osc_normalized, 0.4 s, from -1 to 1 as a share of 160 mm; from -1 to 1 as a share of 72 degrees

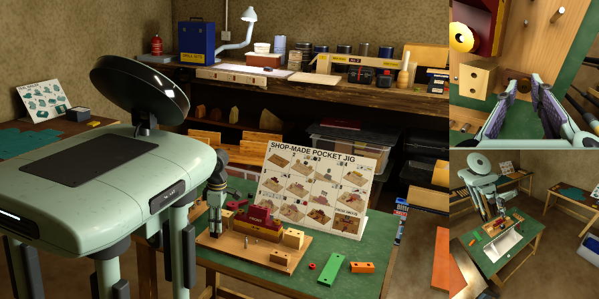R 497 -17 899, 0 0 -100, -96 -29 0, 26. Base. Camera -629 -658 1691, 82 45 -36, 49 -87 2

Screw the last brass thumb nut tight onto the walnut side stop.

[0.000, 0.004, 0.000, 0.002, -0.006, -0.662, 0.75, 0.000, 0.000, 0.000]
